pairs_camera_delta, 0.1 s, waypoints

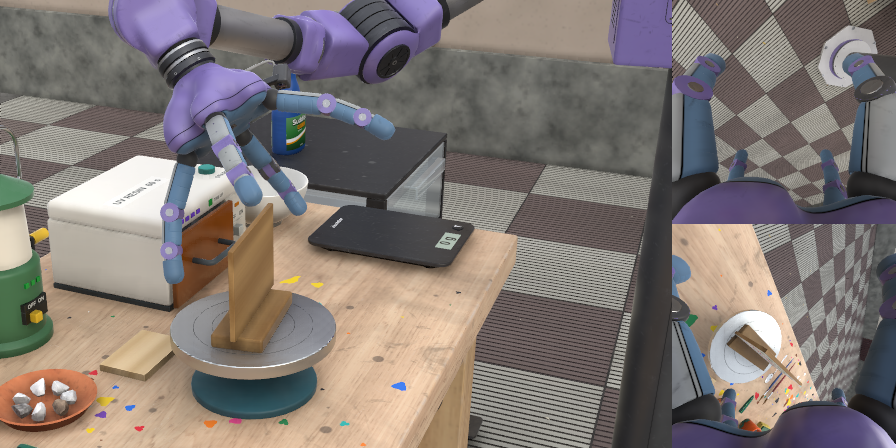R -56 -13 1027, 55 83 -10, -13 -3 -99, 195, tips 0 -137 159, 138 0 162, 0 138 162, -139 0 161. L 913 -36 1044, -2 93 38, -98 -10 19, 195, tips 0 110 179, 110 0 179, 0 -110 179, -110 0 179. Camera 567, 2 -93 -38

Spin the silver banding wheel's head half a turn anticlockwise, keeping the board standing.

R: position x=-9 y=-76 z=+30 rotation rx=-0.1 ry=-0.4 rz=-0.4 thumb thumb_x=+0 thumb_y=-1 thumb_z=+0 index index_x=+0 index_y=+0 index_z=+0 middle middle_x=+0 middle_y=+0 middle_z=+0 ring ring_x=+0 ring_y=+0 ring_z=+0 | L: position x=+0 y=+0 z=+0
